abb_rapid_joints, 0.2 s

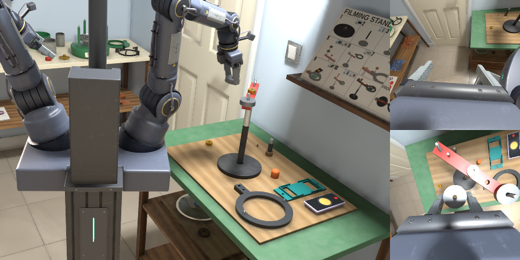R joints 57 -23 8 115 -16 56 30, 223 -480 1161, 14 -26 -96, -96 -27 -6, 55. L joints 7 -14 -8 121 32 54 76, 371 205 1193, 46 -61 -64, -87 -44 -20, 110. Torso joints 586. Base. Camera -1337 -54 1717, 88 -17 -44, -14 -98 10
T_ROB_R: MoveAbsJ [56.8,-22.8,8.4,114.9,-15.7,56.3,30.3], vmax, fine, tool0;
T_ROB_R: g_MoveTo 55.4;
T_ROB_L: MoveAbsJ [7.2,-14.2,-7.7,121.1,32.1,54.2,76.5], vmax, fine, tool0;
T_ROB_L: g_MoveTo 110.0;
Set_torso [585.8];
Set_base [0.0,0.0,0.0];

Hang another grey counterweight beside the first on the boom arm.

T_ROB_R: MoveAbsJ [58.0,-27.6,1.9,113.6,-15.8,60.4,25.2], vmax, fine, tool0;
T_ROB_R: g_MoveTo 45.4;
T_ROB_L: MoveAbsJ [7.2,-14.2,-7.7,121.2,32.2,54.2,76.4], vmax, fine, tool0;
Set_base [0.1,-0.1,0.0];
